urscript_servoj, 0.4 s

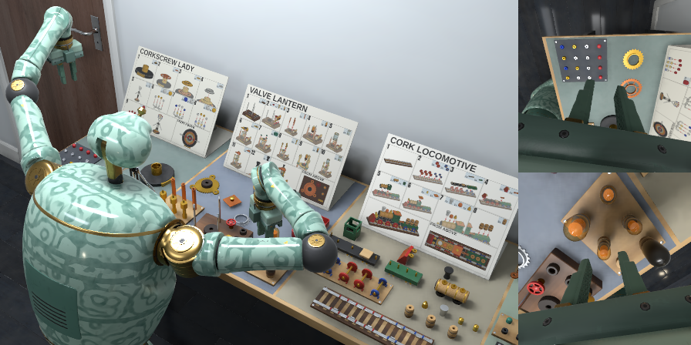R joints 127 68 -100 132 -115 112 -123, 417 -279 91, -1 0 -100, -50 -86 0, 36. L joints 152 57 -116 48 163 -154 -53, 516 579 284, -1 0 -100, 97 -26 -1, 28. Torso joints 169. Base. Camera -683 -953 1299, 67 43 -60, 55 -84 2
servoj([2.2156, 1.1951, -1.7512, 2.2983, -2.0152, 1.9488, -2.1541]) # right
rq_move(172) # right
servoj([2.6456, 0.9996, -2.0242, 0.8300, 2.8458, -2.6843, -0.9333]) # left
rq_move(191) # left
set_torso([0.169])
set_base([0.000, 0.000, 0.0000])

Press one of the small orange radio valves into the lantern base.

servoj([2.1532, 1.1988, -1.7712, 2.3094, -2.0534, 1.8864, -2.1180]) # right
